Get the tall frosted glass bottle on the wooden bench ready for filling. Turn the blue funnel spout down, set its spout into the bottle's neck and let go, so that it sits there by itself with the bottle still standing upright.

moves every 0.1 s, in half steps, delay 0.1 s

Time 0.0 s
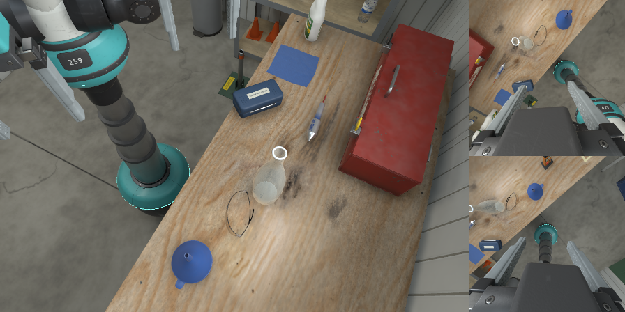C564 R441580300500600500404500471080e394551338 L491581341500600500405500470080e497549403

hold
L499502498499500502500
L499508496497498505500
L498516492495496510500
L498524488491494517500
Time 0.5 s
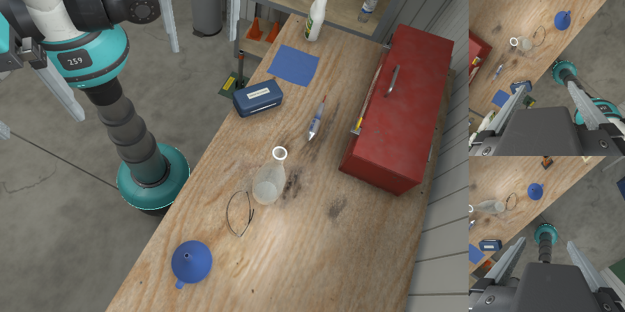C564 R441580300500600500404500471080e394551338 L490582341497600498405497469080e498550403

L497536482485492526500
L496546478480488531500
L494556473478484538500
L492564467474480545500
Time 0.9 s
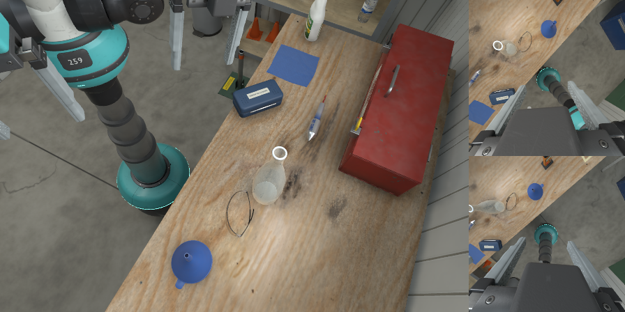C564 R441580300500600500404500471080e394551338 L490591336478596485411474464080e505557407

L492574461472476552500
L491580457470470559500
L490580455472466561500
L489578455474466560500
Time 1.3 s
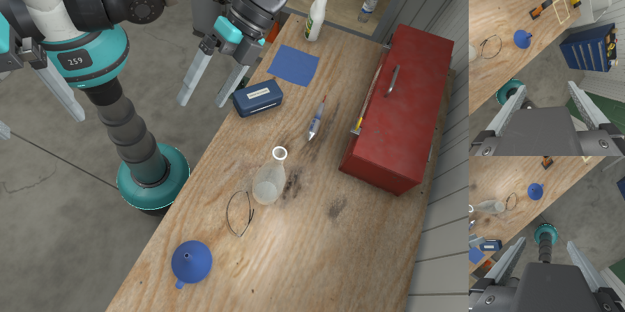C564 R441580300500600500404500471080e394551338 L488607328447574459439433458080e519581415

L489578455476464559500e508694525
L489580455479462563500e480692529
L492584459482458564500e455666532
L494586458486456565500
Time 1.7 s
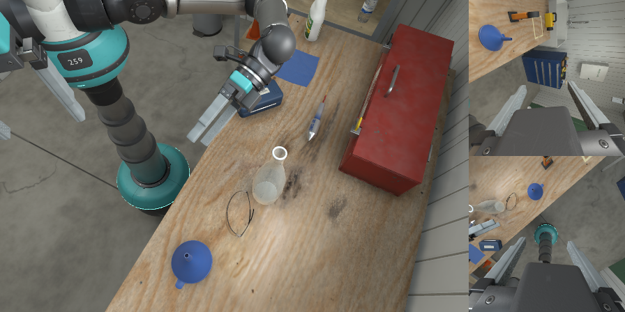C564 R441580300500600500404500471080e394551338 L486625318436537432489409461080e520620421

L494588458490456564500
L492590459493458565500
L490592461497458566500
L488594462501458566500
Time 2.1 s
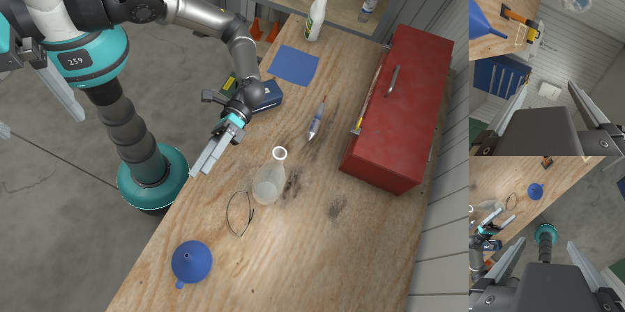C564 R441580300500600500404500471080e394551338 L485645308452503412545415473080e505649427

L486594462505460565500
L483594463509464564500
L479592467511468564500
L479584471512474559500
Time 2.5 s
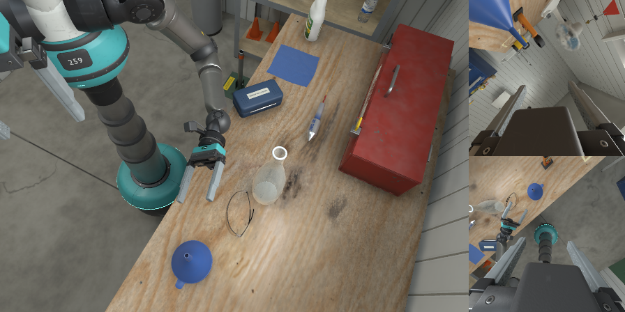C564 R441580300500600499404500471080e394551338 L481665300481490402586450489080e482668426

L479572473513478550500
L480562477513482542500
L482552482511488536500
L483540486509492529500
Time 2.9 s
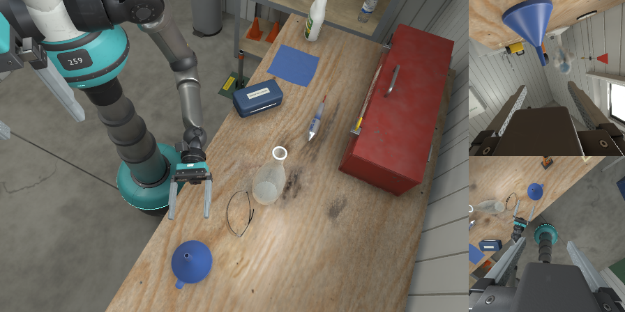C564 R441580300500600499404500471080e394551338 L477681294500495400599485500080e466675421

L488528489506494521500
L494518494504496513500
L497510497502498508500
L498504499
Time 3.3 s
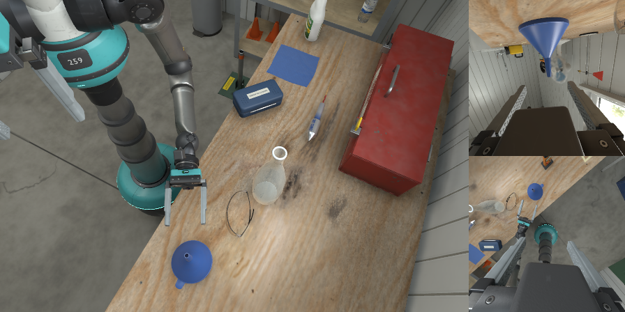C564 R441580300500600499404500471080e394551338 L475686292504499400600499504080e462677419

hold
hold
L501504491500500500490
L504510478500500500479
L507518462
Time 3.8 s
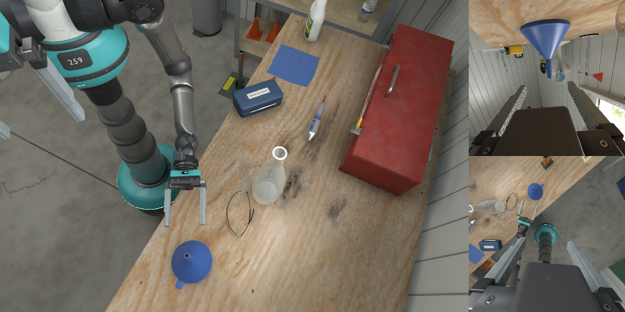C564 R441580300500600499404500471080e394551338 L475687292504500400600500504076e461677418

L508524452500500500482
L507528441
L506528438502500499488
L503524441
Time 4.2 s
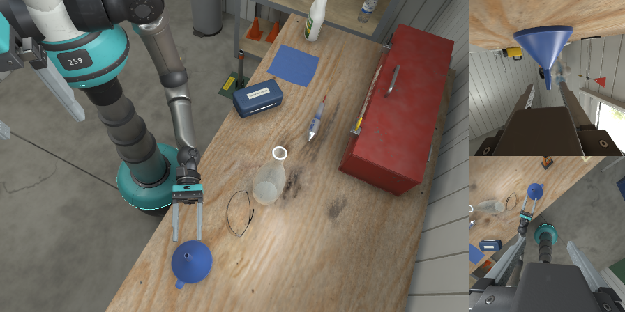C564 R441580300500600499404500471080e394551338 L476692281504499400600500504049e458679406

L503518447
L500510458
L502504472
L502500487
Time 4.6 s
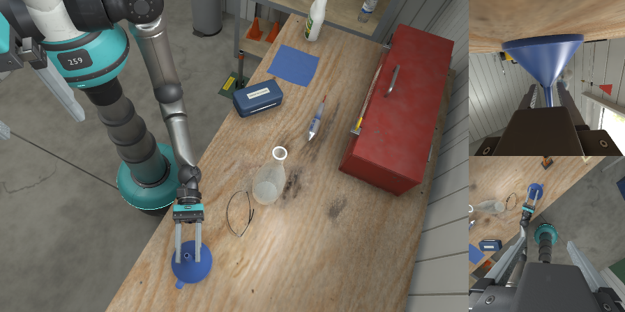C564 R441580300500600499404500471080e394551338 L477695270504500400600500504039e456678393

hold
L500500500
L500500500500500500462
hold
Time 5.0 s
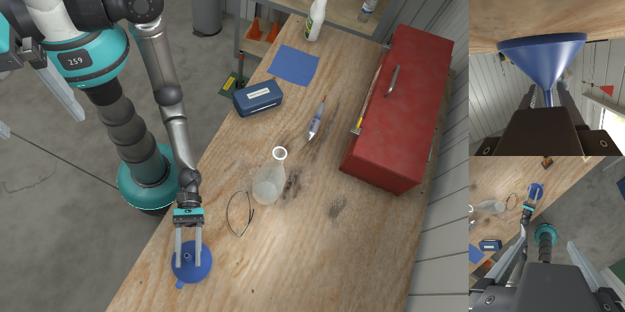C564 R441580300500600499404500471080e394551338 L477695268504500400600500504039e456678391

hold
hold
hold
hold
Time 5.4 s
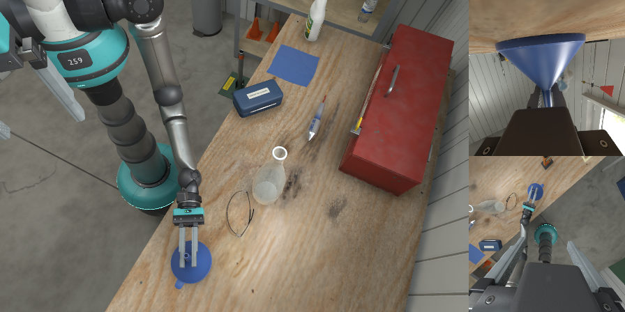C564 R441580300500600500404500471080e394551338 L477695268504500400600500504018e456678391

L500498500
L500488500
L501472502
L505452503
L508436506
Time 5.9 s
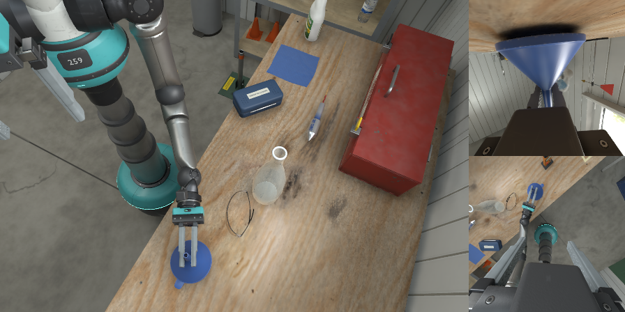C564 R441580300500600500404500471080e394551338 L477692268504500400600500504018e458678392

L509430508498500501500
L509432510e587474517
L509446510e568474511
L507464508e546480507
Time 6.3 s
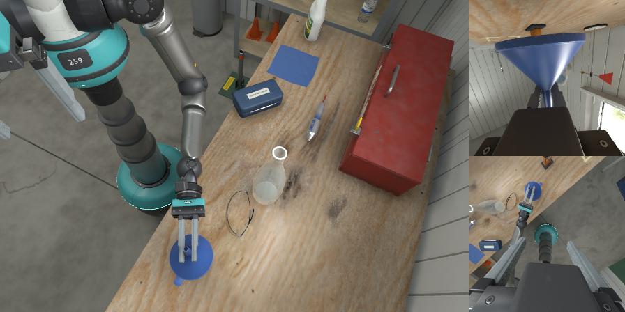C564 R441580300500600500404500471080e394551338 L479678270505500400600500505018e477674397

L503480503e521492502
Le506498500
hold
hold
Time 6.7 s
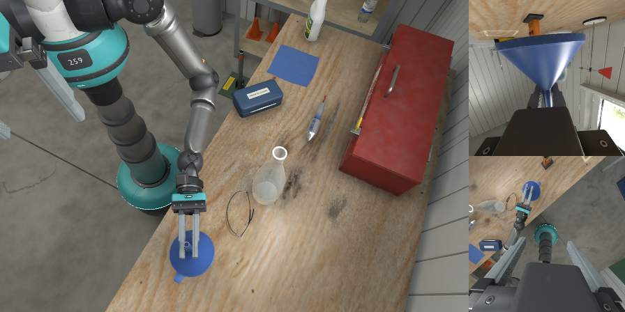C564 R441580300500600499404500471080e394551338 L480673271504500400600500504018e483671398

L500496500500500494500
L500492500500500487500
L502484499501500477500
L502476501502500464500
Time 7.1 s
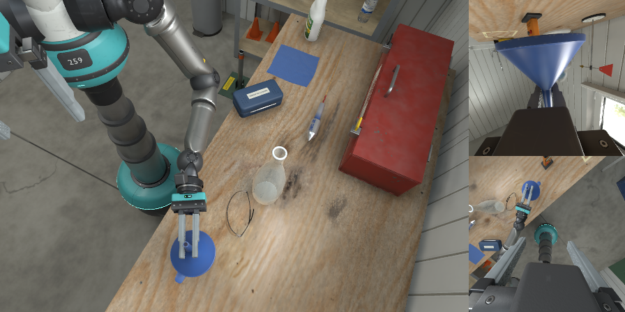C564 R441580300500600500404500471080e394551338 L480672271504500400600495504018e485671398

L506468506502500451500
L512464513502500439500
L520458519503502426500
L528454523504502415500
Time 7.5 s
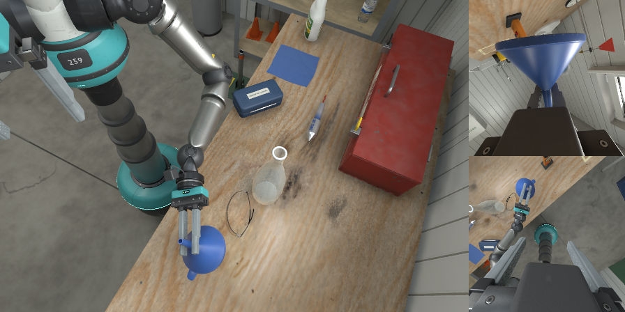C564 R441580300500600500404500471080e394551338 L481666272505500400592460504018e496664397

L534450529504500409500
L538448536503500407500
L544448541504500405500
L548446542504500405500
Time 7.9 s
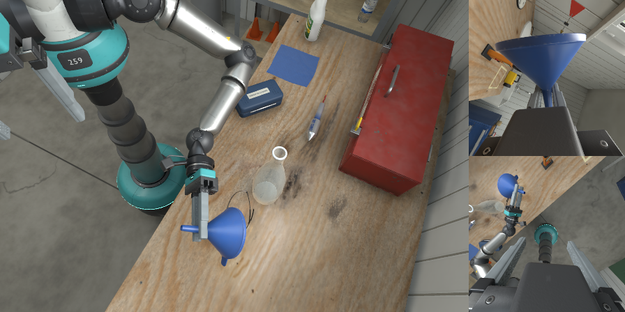C564 R441580300500600500404500471080e394551338 L488655279504500400547412502018e512647400

L551446545503502405500
L552446549503502405500
L555448550503500405500
L555452550503500405500
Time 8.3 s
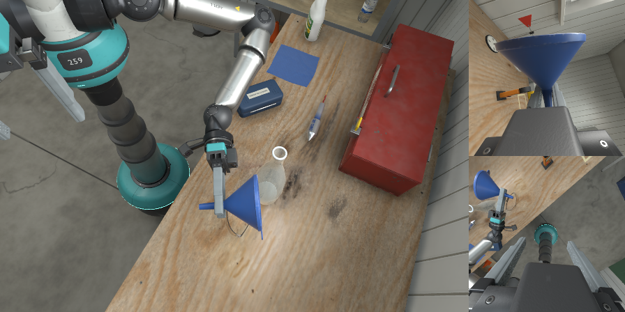C564 R441580300500600500404500471080e394551338 L500643289504500400476403499018e521626410

L555456550503500407500
L555460550504500409500
L554464548504500415500
L552470547503500426500
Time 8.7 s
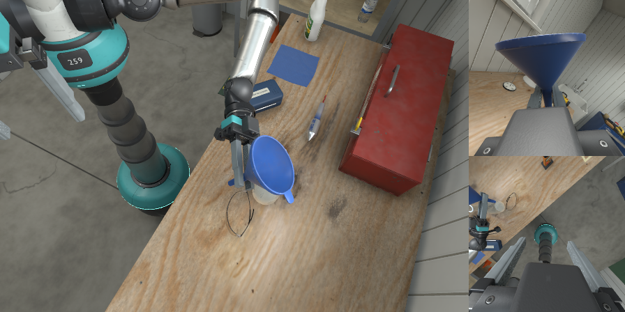C564 R441580300500600500404500471080e394551338 L512633300504500400418443497018e522606421

L549478546502500439500
L546486542502500451500
L543494537500500465500
L538498535501500475500
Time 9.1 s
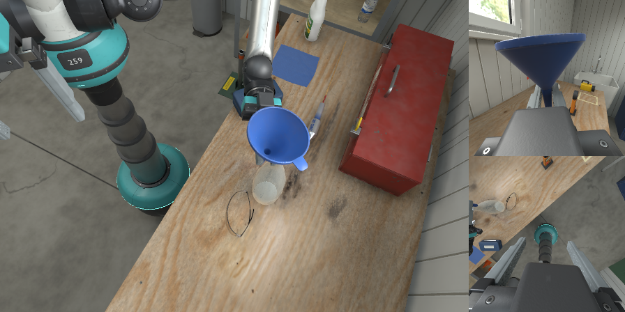C564 R441580300500600500404500471080e394551338 L522628310504500400401488496018e519592427

L532500530500500487500
L526500523
L517500516500500500500
L511500509
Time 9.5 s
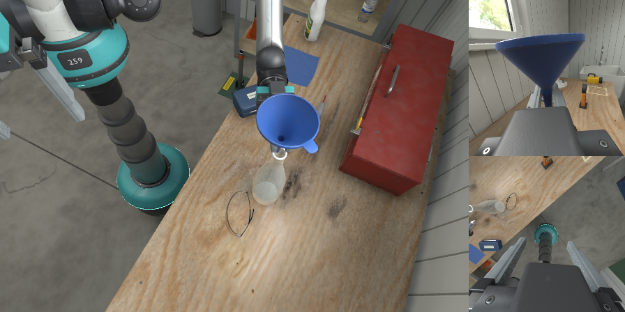C564 R441580300500600500404500471080e394551338 L530628317504500400400500496018e517587429

hold
hold
hold
L502506499
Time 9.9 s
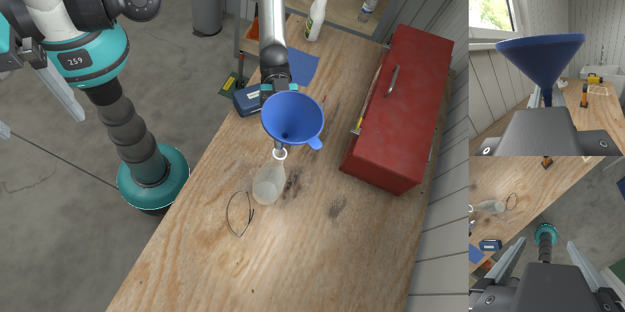C564 R441580300500600500404500471080e394551338 L531628318504500400400500496018e516586430

L502512501
L503522503
L502532501
L502538499
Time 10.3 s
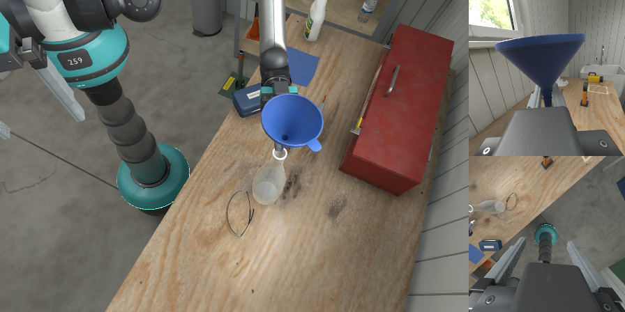C564 R441580300500600499404500471080e394551338 L532631319504500400400500496018e517587429

L500538500
L501536502
L501532502
L500524500
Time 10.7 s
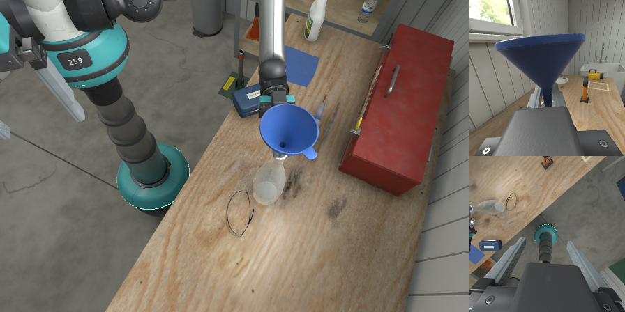C564 R441580300500600499404500471080e394551338 L532640319504500400400500496018e519593427

L500518500
L500510500
hold
hold
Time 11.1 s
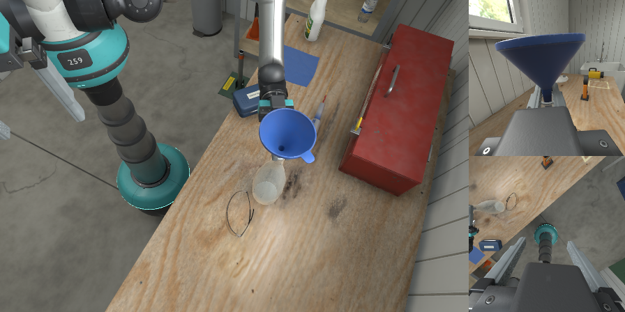C564 R441580300500600500404500471080e394551338 L532643319504500400400500496018e520596426

hold
L500498500500500500540
L500498500500500500540
L500500500500500500540
L500500500500500500540
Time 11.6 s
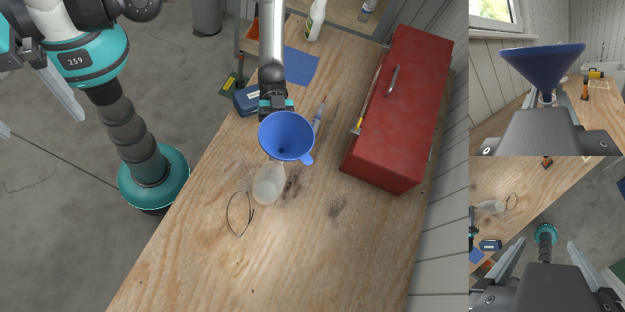C564 R441580300500600500404500471080e394551338 L532643319504500400400500496035e520596426

L500500500500500500540
L500500500500500500532
hold
hold
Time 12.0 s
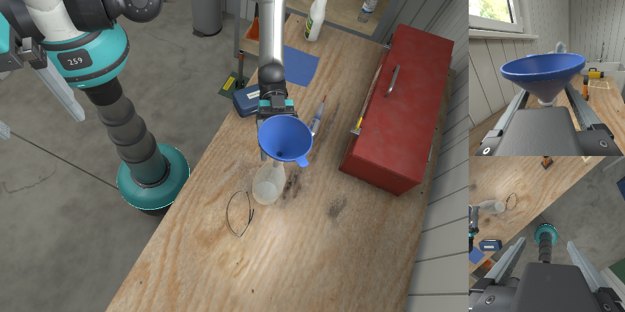C564 R441580300500600500404500471080e394551338 L532643319504500400400500496071e520596426

hold
hold
L499500511
L498500528
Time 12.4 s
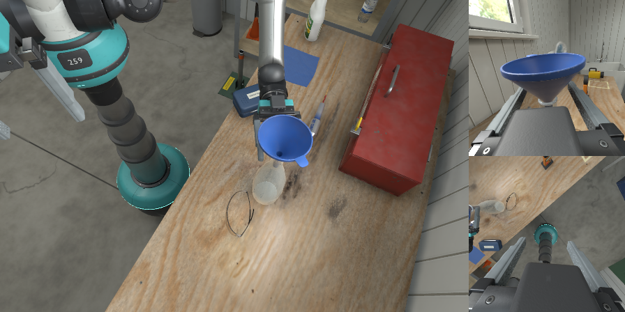C564 R441580300500600500404500471080e394551338 L532643319504500400400500496080e520596426

L497498553
L497500578
L495500594
L496498597
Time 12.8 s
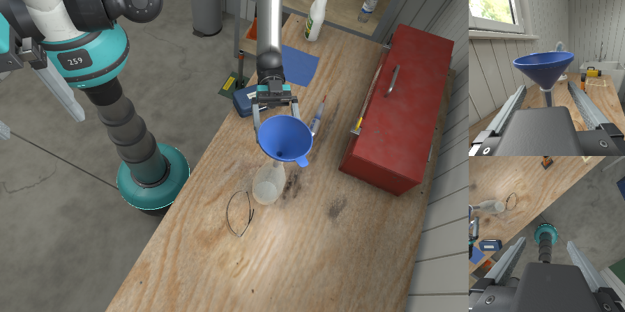C564 R441580300500600500404500471080e394551338 L531643332505500400400500495080e517589428

L496498585
L498500563
L499500538
L498500515
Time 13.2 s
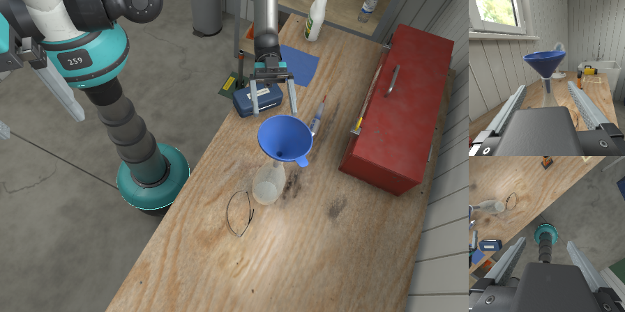C564 R441580300500600500404500471080e394551338 L531643349505500400400500495080e514581430

hold
L500500500
hold
hold
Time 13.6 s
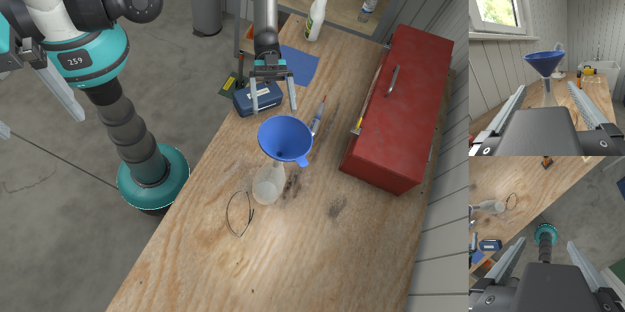C564 R441580300500600500404500471080e394551338 L530643350504500400400500496080e514580431

hold
hold
hold
hold
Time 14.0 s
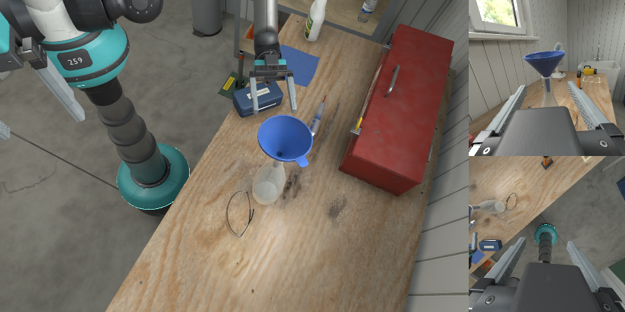C564 R441580300500600500404500471080e394551338 L531643350504500400400500496080e514580431

done
